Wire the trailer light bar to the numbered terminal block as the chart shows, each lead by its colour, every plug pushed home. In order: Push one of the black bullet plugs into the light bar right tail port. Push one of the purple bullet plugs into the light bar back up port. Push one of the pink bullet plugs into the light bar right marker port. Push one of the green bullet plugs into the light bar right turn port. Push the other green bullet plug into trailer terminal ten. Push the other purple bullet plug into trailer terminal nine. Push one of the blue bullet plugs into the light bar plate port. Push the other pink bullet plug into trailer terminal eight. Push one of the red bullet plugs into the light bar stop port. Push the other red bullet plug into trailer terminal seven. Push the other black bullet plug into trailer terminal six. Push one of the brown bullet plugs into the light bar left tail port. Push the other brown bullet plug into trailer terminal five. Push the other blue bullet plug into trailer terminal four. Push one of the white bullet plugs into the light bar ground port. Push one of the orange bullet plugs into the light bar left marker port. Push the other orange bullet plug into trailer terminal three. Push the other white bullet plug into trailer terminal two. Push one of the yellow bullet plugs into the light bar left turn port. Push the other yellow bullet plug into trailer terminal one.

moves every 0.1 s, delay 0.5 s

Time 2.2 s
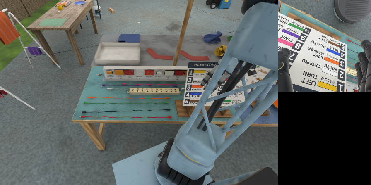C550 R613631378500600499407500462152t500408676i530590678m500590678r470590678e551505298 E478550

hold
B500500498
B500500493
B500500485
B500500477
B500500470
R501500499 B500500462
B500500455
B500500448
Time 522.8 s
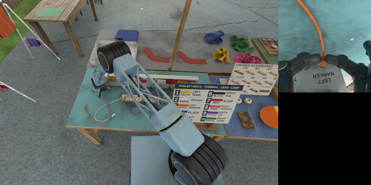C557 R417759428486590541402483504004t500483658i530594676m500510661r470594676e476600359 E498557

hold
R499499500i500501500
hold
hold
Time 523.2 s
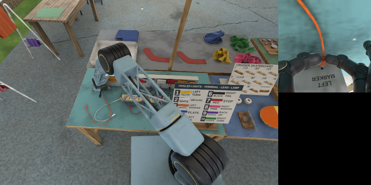C557 R416760429485590542402482504004t500483658i530594676m500510661r470594676e476601359 E498557

hold
R503498503498499500500
R504497507496497501500
R505497509m500491495
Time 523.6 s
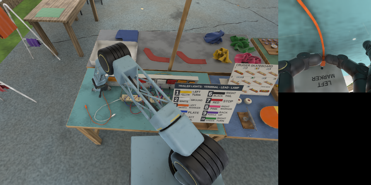C557 R416760429485590542402482504004t500483658i530594676m500510661r470594676e476601359 E498557

R503500507t500507496m500490494
R498501503t500506497m500491495
R499502504t500505497m500492495
hold
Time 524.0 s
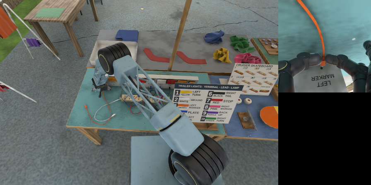C557 R416759429485590541402482503004t500483658i530594676m500510661r470594676e477601360 E498557

hold
R500500500
hold
hold
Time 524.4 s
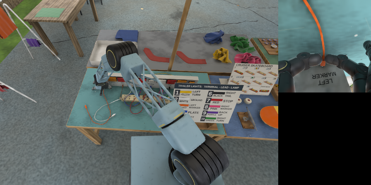C557 R417759432483591538402481502004t500483658i530594676m500510661r470594676e484603365 E498557

hold
hold
R500500502
R500500504
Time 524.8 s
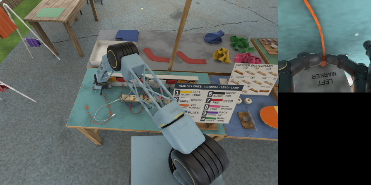C557 R417759433483591538402481502004t500483658i530594676m500510661r470594676e484603366 E498557

R500500506
R501500506t500506496m500490494
R501500506t500507496m500489494
R501499506t500508495m500487492
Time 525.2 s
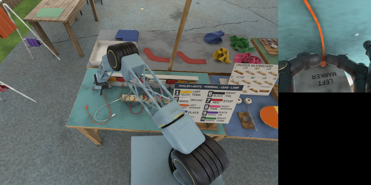C557 R417759433483591538402481502004t500483658i530594676m500510661r470594676e484603365 E498557

R501499506500499500500t500509495m500486492
R501499507501496500500t500510494m500484490
R502500508501493500500
R502499507501492500500
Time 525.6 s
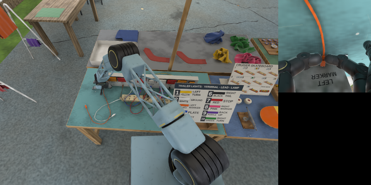C557 R417760434483591538402481502004t500483658i530594676m500510661r470594676e485604366 E498557

R502499508501494500500
R501499508501496500500
hold
R500500505
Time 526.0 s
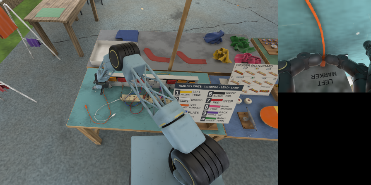C557 R417760435483591538402481500004t500483658i530594676m500510661r470594676e485605367 E498557

R500499506
hold
hold
R500500502500497500500t500508496m500487493
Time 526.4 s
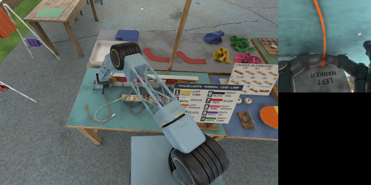C557 R417760436480590538402482491004t500483658i530594676m500510661r470594676e487605368 E498557

R500500503500494500500t500503498m500495497
R500500503500494500500t500499500m500499500
Rm500501500
Rt500499500
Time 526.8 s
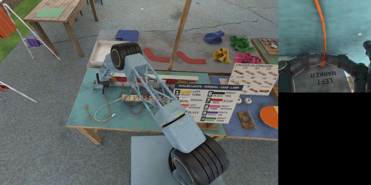C557 R417760436479590537402481491004t500482658i530594676m500510661r470594676e487605368 E498557

Rt500498500m500501500
Rt500497500m500503500
Rt500493500i500509496m500508499r500509496
Rt500492500i500519490m500512499r500517491
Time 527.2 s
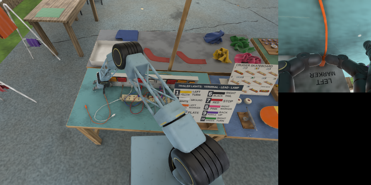C557 R417760435478590536403482486005t500482658i530594676m500511661r470594676e489605369 E498557

Rt500495500i500523486m500510499r500517491
R500499499t500499500i500519487m500504500r500516489
R500499498t500502500r500515489
R500500498i500507494
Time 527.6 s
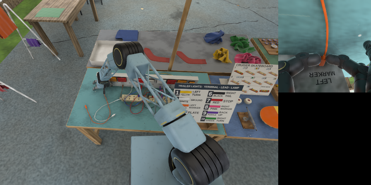C557 R417760436477590536403482485009t500480658i530594676m500513661r470594676e489605369 E498557

Rm500499500r500507494
Ri500503497
Rr500501499
Rr500505496
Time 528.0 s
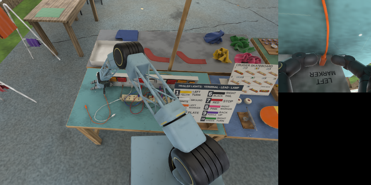C557 R417760436477590536403482485026t500474657i530617664m500524660r470612667e490605370 E498557

Rr500505496
Rr500503497
R501494498
R504482493
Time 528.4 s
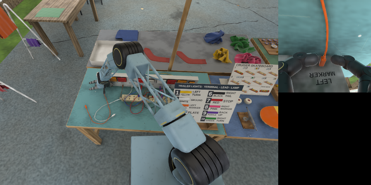C557 R417760436477590536403482485023t500476657i530623658m500523660r470622660e489605369 E498557

R503467485500498500500r500503497
R498457474500494498500
R487459463499488495500
R474476449499480492500e507479497
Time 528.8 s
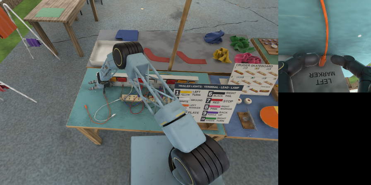C557 R417760436477590536403482485023t500476658i530624657m500522660r470625657e489605369 E498557

R465493440499476491500e498495497
R459502434500476491500e484501490
R458502434500481493500
R459503433500489496500
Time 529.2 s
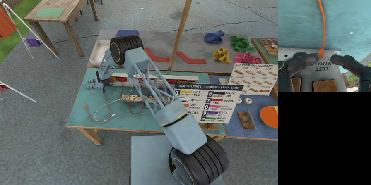C557 R418749430476590536403482482023t500476658i530624657m500522660r470622659e489592366 E498557

R461502436
R464502441
R472501454e475499477
R486501476e489501490
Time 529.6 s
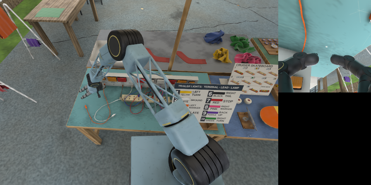C557 R405743408477593529412492454023t500476658i530625657m500522660r470622659e487586362 E498557

R497500493e498502499
Re501500501
R500499500
hold
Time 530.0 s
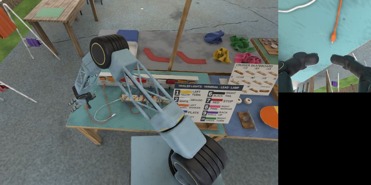C557 R390744383477594527416495446023t500476658i530625657m500522660r470623659e473585351 E498557

hold
R501517501499498500500
R502535501499497500500
R503547501499496500500
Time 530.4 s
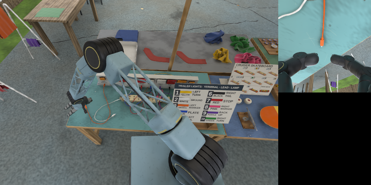C557 R386744376478594527416495446023t500476658i530625657m500522660r470623659e469585347 E498557

R501544501500496501500
R499532502
R497520506
R497509506
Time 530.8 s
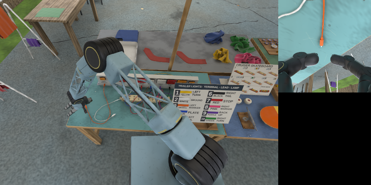C557 R386745377477594526417495445023t500476658i530625657m500522660r470623659e469587348 E498557

hold
hold
R500499499
hold
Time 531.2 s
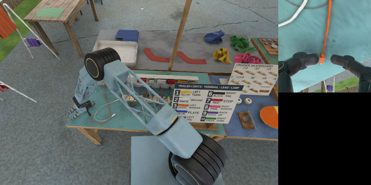C557 R386763377476594524419495441023t500476658i530625657m500522660r470623659e465600349 E498557

hold
hold
R500501500
hold
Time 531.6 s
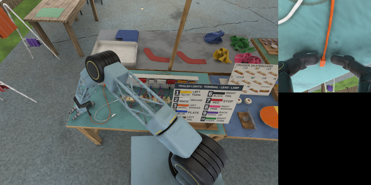C557 R386765379476594524419494441023t500476658i530625657m500522660r470623659e464603349 E498557

R500501501
R500501501
R500501501
R499501501t500501501m500498500r500502498
Rt500504501m500495500
Rm500495500
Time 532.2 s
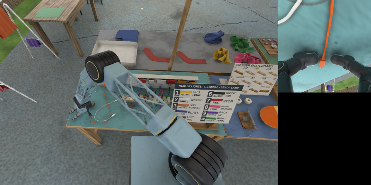C557 R386765378476594524419494441023t500476658i530625657m500522660r470623659e464603349 E498557

R500501500t500504501m500495500
Rt500503500m500495500
Rt500503500m500495500
Rt500503500m500495500
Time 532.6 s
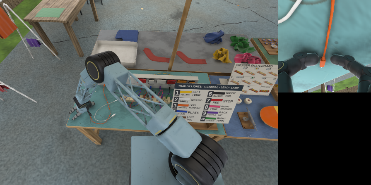C557 R385766379476594525419495441022t500476657i530625657m500522660r470622659e464604350 E498557

Rt500503500m500495500
Rt500504501m500495500
Rm500495500
Rt500501499i500499501m500496497
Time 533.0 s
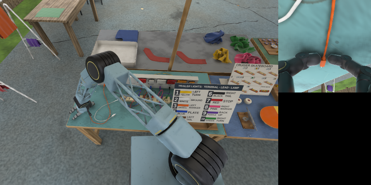C557 R385766379476594525419495441012t500480658i530625657m500516660r470622660e464604350 E498557

R499502500t500504497i500494505m500490494r500499500
R499503500t500507495i500493506m500485490r500495504
Rt500508495i500492506m500485490r500493506
Rt500510495i500492506m500484490r500494504
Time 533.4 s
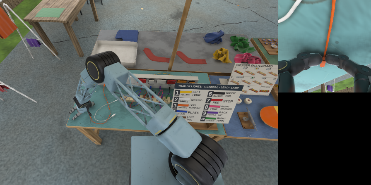C557 R385766379476594525419495441005t500483658i530625657m500511661r470622660e464604350 E498557

Rr500495503
R500503501i500492506r500496503
Rr500492505
hold
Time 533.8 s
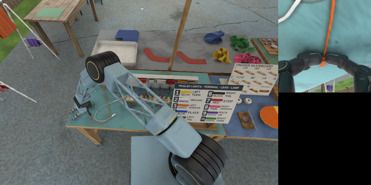C557 R385766379476594525419494441004t500483657i530622659m500511661r470617663e464604350 E498557

Ri500492506r500497502
Rr500497501
hold
hold
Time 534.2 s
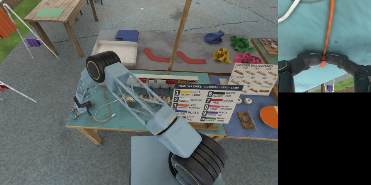C557 R385766379475594524419494441004t500483657i530619661m500511661r470610668e465604350 E498557

R501488499r500496502
R503474499501499498500i500492506r500495502
R506459497499495497500i500492505r500495502
R510452495496492496500t500508496i500492505m500486491r500496502
R512446495494490494500t500509495i500492505m500484490r500497501e548474531
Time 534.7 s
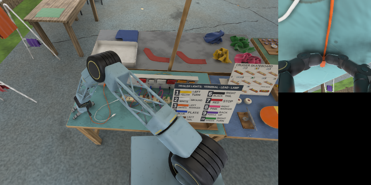C557 R385766379475594523419493441004t500483657i530618662m500511661r470602673e465604350 E498557

R513445494492487492500i500492505r500498501e552481533
R514443493491485491500i500492504e550485530
R516440493490483490500i500493504e545486524
R520437492489481488500e539487519
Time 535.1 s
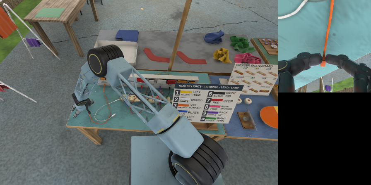C557 R387755378476595522422494438004t500483658i530609668m500511661r470596675e468597351 E498557

R528439490489478485500i500496502e532486512
R536441488489476483500e525486507
R545449486490475481500e518486503
R552457487492474479500e513485499
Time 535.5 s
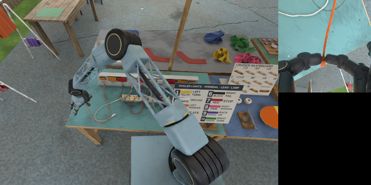C557 R392732375483598509434496425004t500483658i530600674m500511661r470594676e486587362 E498557

R560469489494473478500e507485496
R565481491495473477500e503487495
R567496498498473476500e498493496
R567510504500473476500e493500497
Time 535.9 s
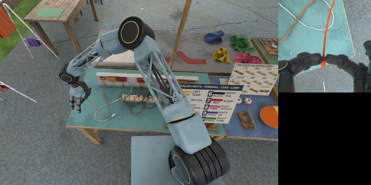C557 R404709371502600494459496409004t500483658i530595676m500510661r470594676e500580367 E498557

R564525509502473476500e486509498
R561533513504473477500e481514498
R558539516506473478500e478518498
R555541520508474480500e477521498
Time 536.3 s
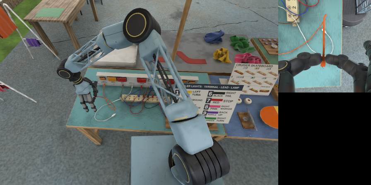C557 R429698367532594494493496400004t500483658i530595677m500510661r470594676e505573366 E498557

R552542526509476481500e477525499
R548543532510477483500e478530501
R542544538511478486500e481534503
R537544543511479488500e483538504
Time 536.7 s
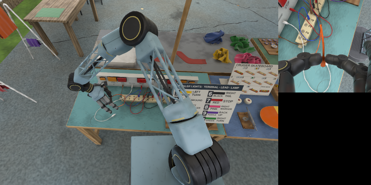C557 R454707371558580514529496404004t500483658i530595676m500510661r470594676e502574366 E498557

R533542545510482490500e485540504
R531541545508485492500e491540506
R526536537506489495500e497535507
R521529528e503528508
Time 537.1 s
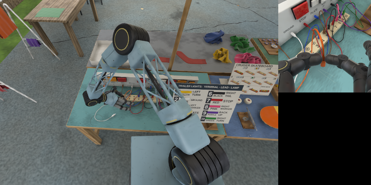C557 R475724383566562543558496418004t500483658i530595676m500510661r470594676e494584366 E498557

R512517516502497499500
hold
hold
Rt500508495i500499500m500488493
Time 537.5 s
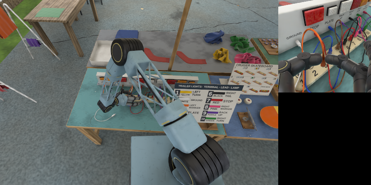C557 R487740401561547564574496433004t500483658i530595676m500510661r470594677e489599368 E498557

Rt500505497m500493496r500499500
hold
hold
Rr500501500
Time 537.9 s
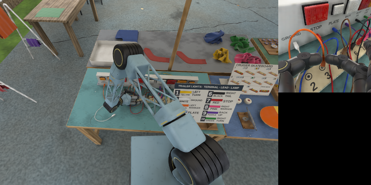C557 R491746407559544567576496435004t500483658i530595676m500510661r470594677e489607370 E498557

R500501500
hold
hold
hold
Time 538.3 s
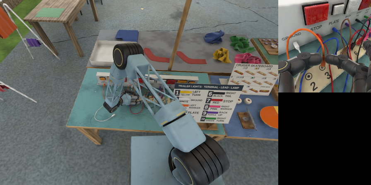C557 R491746407559544567576496435004t500483658i530594677m500511661r470593677e489607370 E498557

R501501499501500500500
R501502499504501499500
R500504499506501498500
R499503499508501498500
R500503499506501498500
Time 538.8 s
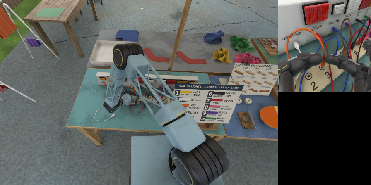C557 R491747407559544567576496435004t500483658i530594677m500511661r470594677e489607370 E498557

R501502499504500499500
R501502500
R500502500
R500503500
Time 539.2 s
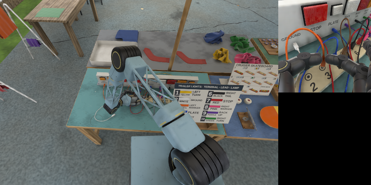C557 R492747407561540569576498435004t500483658i530594677m500511661r470594677e487610369 E498557

R500503500
hold
R500502499
R500503499
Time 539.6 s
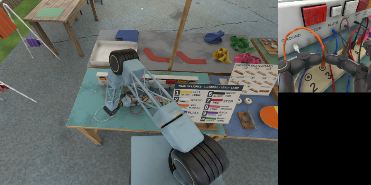C557 R492748406561535571575501434004t500483658i530594677m500511661r470594677e484613367 E498557

R500503500
R500503500t500506496i500501500m500491495
R500503500t500507497m500488494
R500503500t500508496m500487493
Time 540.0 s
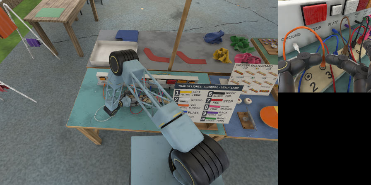C557 R491749407561535571575501434004t500483658i530594677m500511661r470594677e484614367 E498557

R500503500t500509495m500485491
R501503500t500510494m500484490
R501504500m500483490
hold
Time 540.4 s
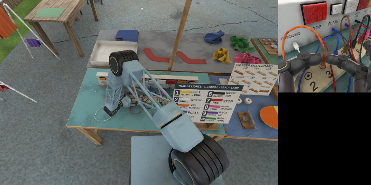C557 R491750407561535571575501434004t500483658i530594676m500511661r470594677e483615367 E498557

R500503500
R500504500
hold
hold
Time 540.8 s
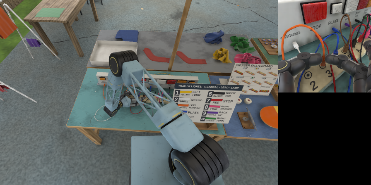C557 R491751407561535571575501434004t500483658i530595676m500511661r470594677e483616367 E498557

hold
hold
hold
R501504501
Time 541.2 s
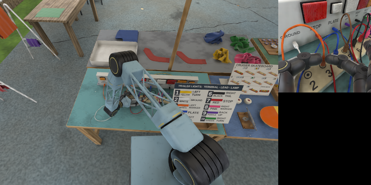C557 R491751407561535571575501434004t500483658i530595676m500510661r470594677e483616367 E498557

hold
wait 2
R500505500
hold
hold
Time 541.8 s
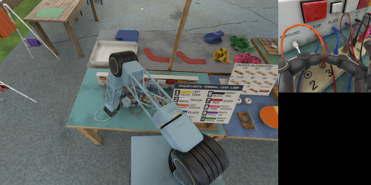C557 R491751407561535571575501434004t500483658i530595676m500510661r470594677e483616367 E498557

R501503501
hold
hold
R500499500i500501499m500484490r500501499
R500498500t500505497i500510495m500492494r500510495
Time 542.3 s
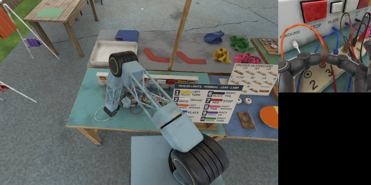C557 R491752407561535571575501434004t500483658i530595676m500510661r470594677e483617367 E498557

R501498501t500497500i500517491m500504498r500520489
Rt500493501i500522487m500511499r500520488
Rt500492501i500517488m500513500r500516489
Rt500494500i500512491m500509501r500513490
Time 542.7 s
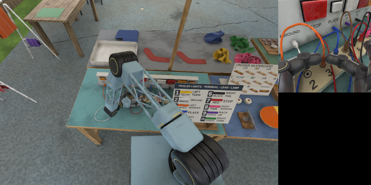C557 R491752407561535571575501434004t500483658i530595676m500510661r470594677e483617367 E498557

Rr500509492
Rt500499499i500508492
Ri500505496
R495496495i500505496r500505496
